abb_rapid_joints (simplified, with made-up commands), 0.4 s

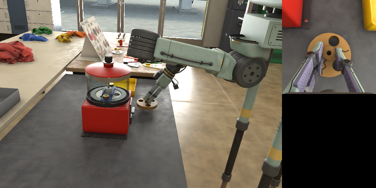R joints -12 102 105 139 -61 -92 -130, 541 -254 59, 55 0 -84, 1 -100 0, 25. Torso joints 616. Base. Camera 568 794 554, 1 -91 -42, -100 -4 6
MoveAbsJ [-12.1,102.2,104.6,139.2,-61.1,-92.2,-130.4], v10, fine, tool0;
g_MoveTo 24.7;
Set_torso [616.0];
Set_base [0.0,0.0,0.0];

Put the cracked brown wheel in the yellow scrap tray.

MoveAbsJ [-11.5,107.3,94.5,132.2,-71.7,-92.5,-122.3], v200, fine, tool0;
g_MoveTo 0.5;
Set_torso [614.0];
Set_base [-0.1,0.0,0.0];
